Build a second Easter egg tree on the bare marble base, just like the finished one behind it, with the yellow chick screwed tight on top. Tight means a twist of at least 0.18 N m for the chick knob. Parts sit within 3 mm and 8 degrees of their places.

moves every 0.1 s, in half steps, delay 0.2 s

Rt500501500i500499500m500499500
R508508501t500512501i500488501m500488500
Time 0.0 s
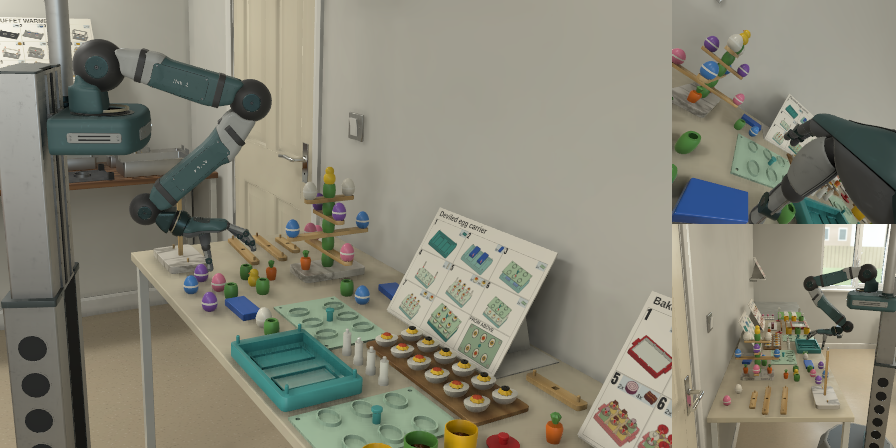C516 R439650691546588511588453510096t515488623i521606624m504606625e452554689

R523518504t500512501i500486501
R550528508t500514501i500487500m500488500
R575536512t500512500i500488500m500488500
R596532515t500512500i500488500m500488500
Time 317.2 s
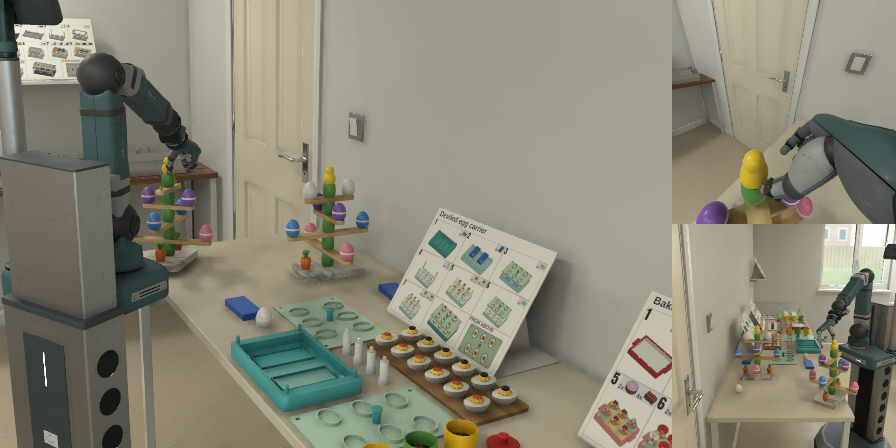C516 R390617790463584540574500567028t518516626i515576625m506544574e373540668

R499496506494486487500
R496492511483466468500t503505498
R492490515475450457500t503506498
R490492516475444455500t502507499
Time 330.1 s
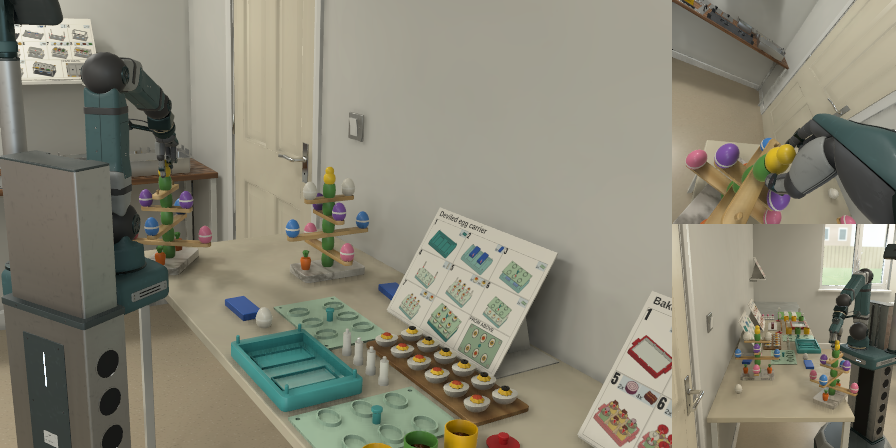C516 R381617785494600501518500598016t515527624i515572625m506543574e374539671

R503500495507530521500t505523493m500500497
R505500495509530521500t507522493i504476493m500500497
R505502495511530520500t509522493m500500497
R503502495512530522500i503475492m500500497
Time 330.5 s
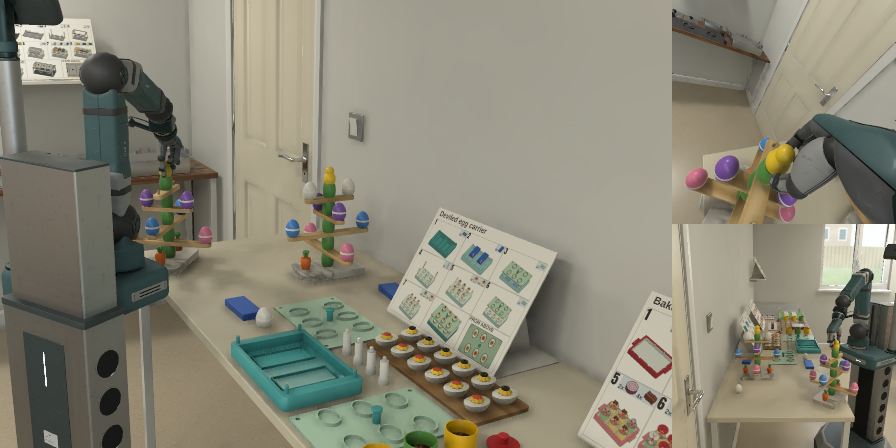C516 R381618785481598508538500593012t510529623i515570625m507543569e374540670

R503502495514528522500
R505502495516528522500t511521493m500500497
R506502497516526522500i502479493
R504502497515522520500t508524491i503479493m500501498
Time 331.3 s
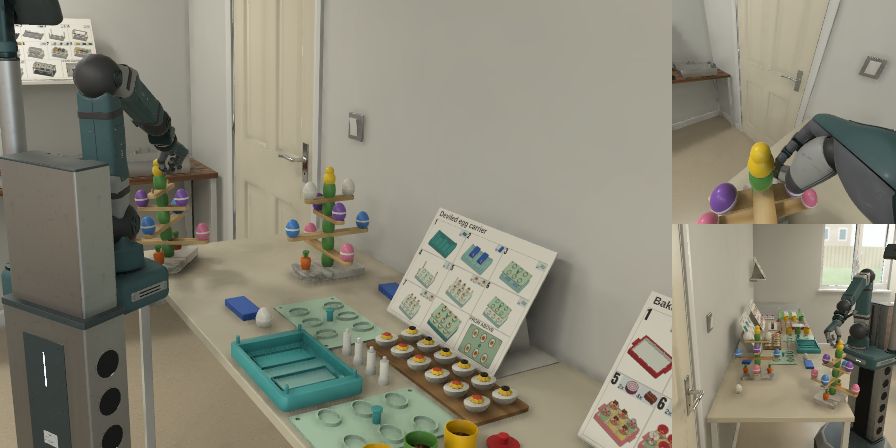C516 R382618785462585536568500573000t516543620i518553621m507544563e373540662

Rt501495504i499505503
R500500500500500500500t501500502i500498501
Rt501501501i500496500
Rt501502501i500495500
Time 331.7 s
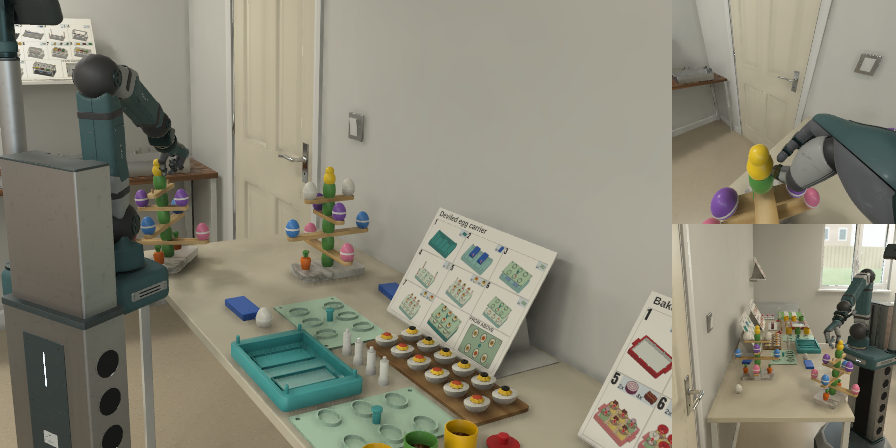C516 R382618785461584538570500572000t514539623i516561625m507543572e372540662

Rt502503501i501495500
Ri501495500
Ri501495500
R502504502t502507497i501492497
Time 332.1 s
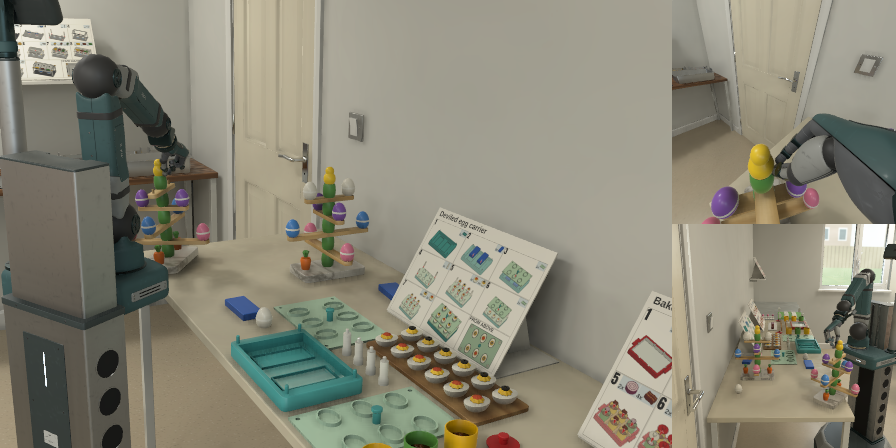C516 R382617784461584538569499572000t513542624i516556626m507544574e372540662

R506504501500502500500t504518493i503482493m500500497
R508504501500504502500t505526488i505475487
R511502502t505525490i504477489m500500497
R510502500500504500500t505517493i502482491m500500497
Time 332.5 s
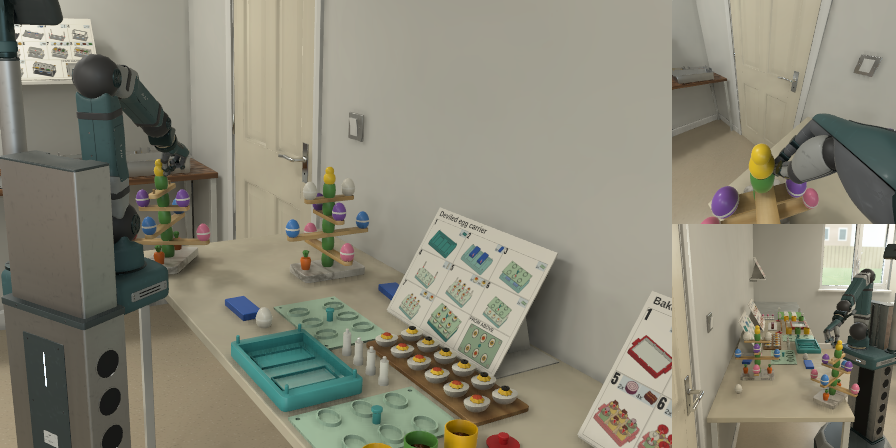C516 R382617784462584538570499572000t512543624i517552625m507544573e372540662

R510500498i503485493m500500497
R510500498500504500500m500500497
R510500498t509515494m500500497
R510500498m500500497
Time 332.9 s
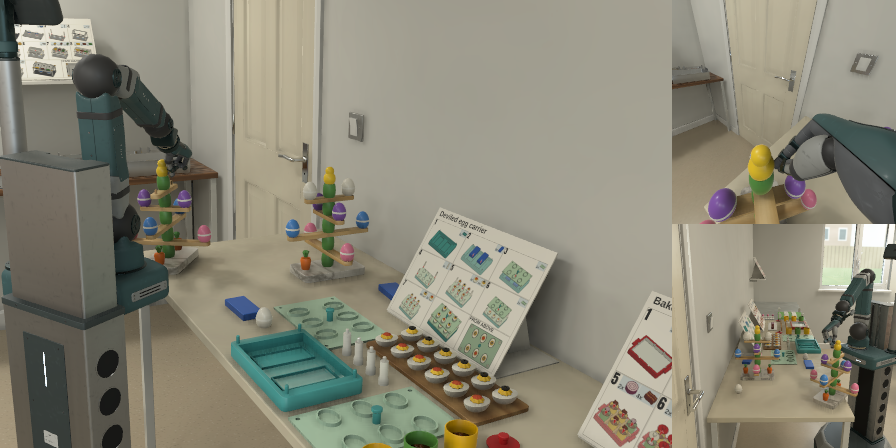C516 R385618785462584539571500570000t508550622i517548624m506544570e372540662

R508500499500504502500m500500497
R508500499500504502500t509514495m500500497
R510500498t507506498i502494497m500500497
R514496498500504500500t507498501i501502501m500500497
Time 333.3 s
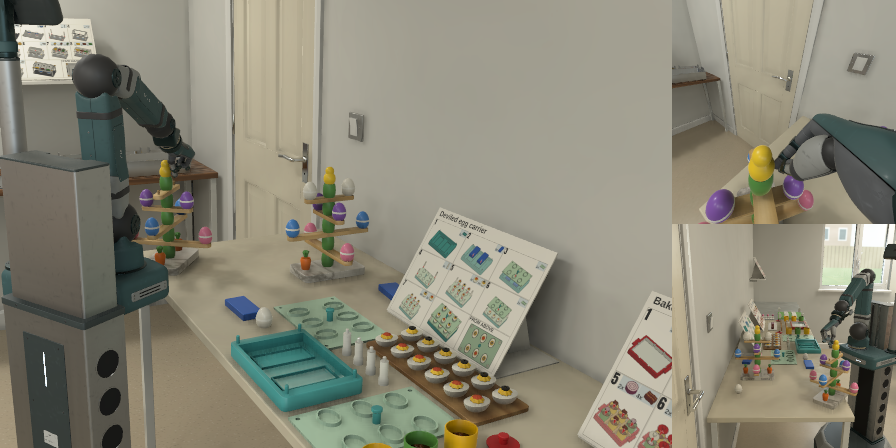C516 R387618784463584539573500569000t508550622i517548624m506545568e372540662

R520490497500506500500t506498500
R524486496500506500500t505498500m500499500
R526486498502506500500m500499502
R520490499502506500500t505499500i501501500m500499503
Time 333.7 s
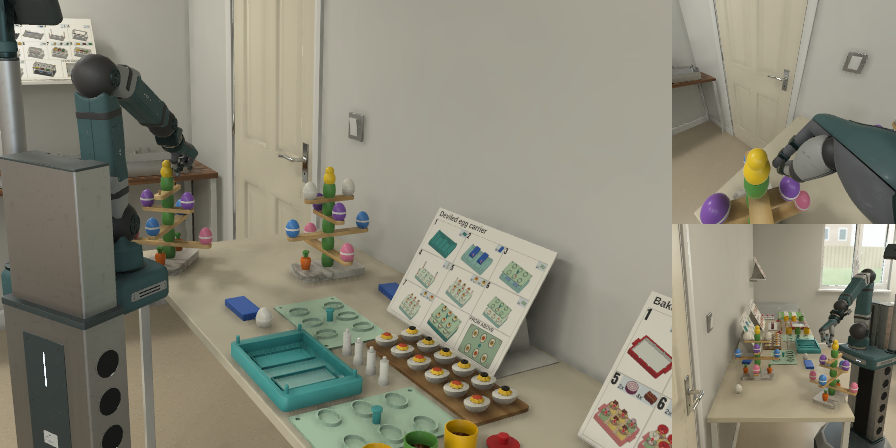C516 R390617784464584540574500567000t509547622i518550625m506546564e372540662

R510494498t505499500
Ri501502501
Rt504499500
hold
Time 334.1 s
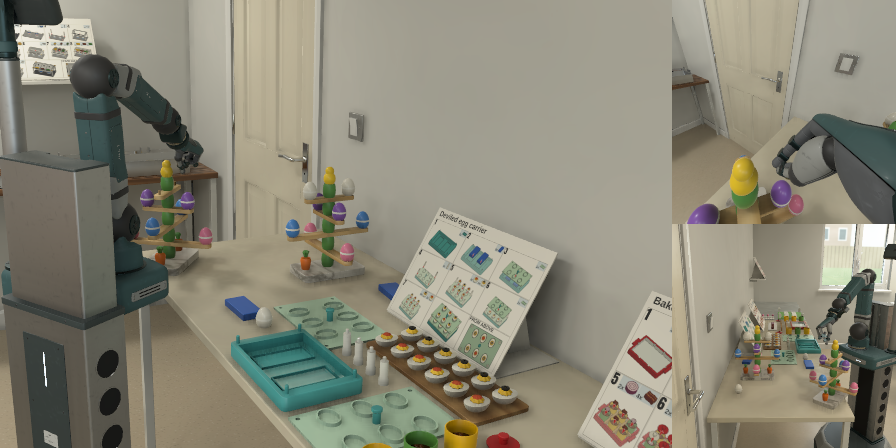C516 R393615784465584542577499564000t509546622i519549625m506544567e371540661

Rm500500501
hold
R500502500
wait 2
R499498496495492493500t503499500
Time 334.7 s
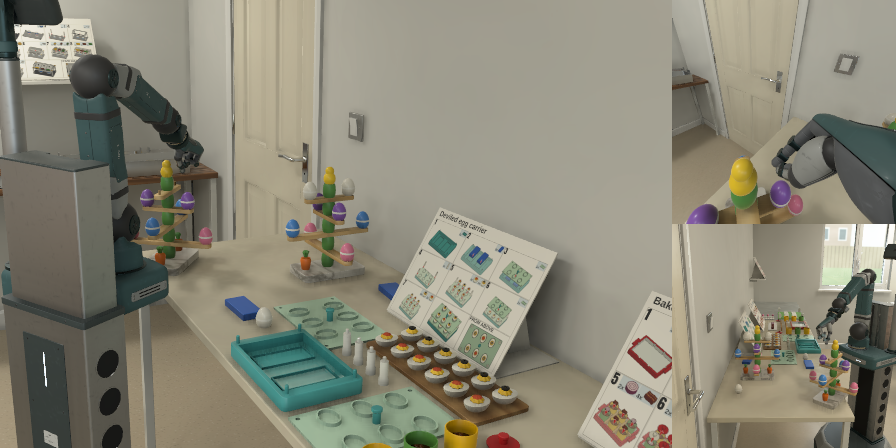C516 R393615784465584542577499564000t510545621i520550625m506544568e371540661

R497498494488484486500
R494496491485480482500
R494496489485476480500
R494496487483474480500
